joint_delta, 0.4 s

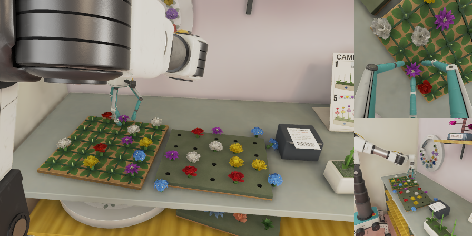R joints 67 18 -84 75 68 -83 -52, 647 -51 45, 0 0 -100, -32 95 0, 56, tips 0 -35 200, 30 17 199, -30 17 199. Torso joints 411. Base. Camera -250 -329 604, 85 7 -52, 9 -100 1

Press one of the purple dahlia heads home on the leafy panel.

R508505506513505488505501t500500500i500500500m499500500 B500500500
